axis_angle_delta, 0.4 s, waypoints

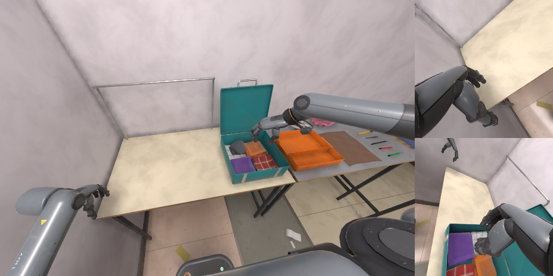R 510 -333 311, 0 1 -100, 57 82 0, 39, tips 17 20 123, 26 75 124, 6 77 124, -15 76 121. L 417 393 151, -20 0 -98, -98 -1 20, 80, tips 17 2 123, 28 -94 125, 6 -95 124, -17 -94 121. Base. Head -10 45. Camera 130 -14 755, 70 -12 -71, -17 -98 0

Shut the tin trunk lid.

right position: 4.7 -0.8 2.8; rotation: 0.05 -0.13 -0.99 14.1; gripper: 3.8; thumb: 0.0 -0.1 0.0; index: 0.0 -0.2 0.0; middle: 0.0 -0.2 0.0; ring: 0.0 -0.1 0.0
left position: 0.0 0.0 0.0; rotation: -1.00 0.02 0.02 0.1; gripper: 7.9; thumb: 0.0 0.0 0.0; index: 0.0 0.0 0.0; middle: 0.0 0.1 0.0; ring: 0.0 0.0 0.0
base: 0.0 0.0 0.0
